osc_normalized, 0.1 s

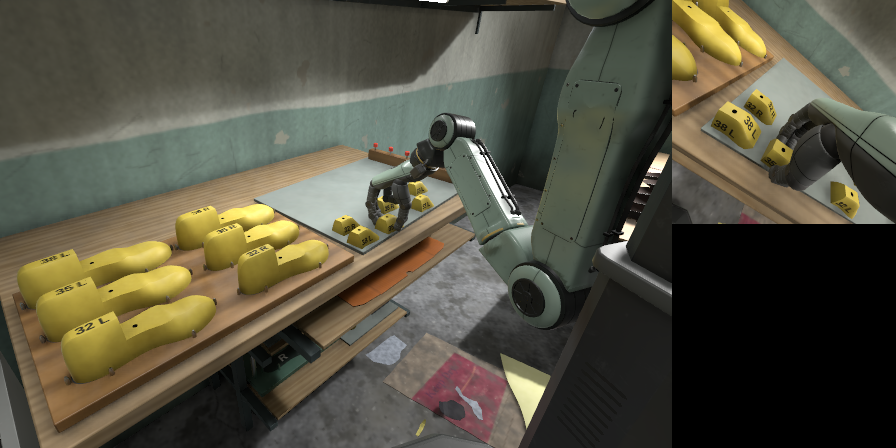R 439 83 30, -2 -1 -100, 87 49 -3, 37, tips 19 25 149, 31 80 150, 8 83 150, -13 48 79. Base. Camera -256 448 444, 83 -28 -48, -31 -95 2

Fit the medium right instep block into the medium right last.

[0.000, 0.000, 0.000, 0.000, 0.000, 0.000, 0.64, 0.006, 0.055, -0.009, -0.006, -0.005, -0.008, 0.000, -0.028, -0.006, 0.000, 0.000, 0.000, 0.000, 0.000, 0.000]
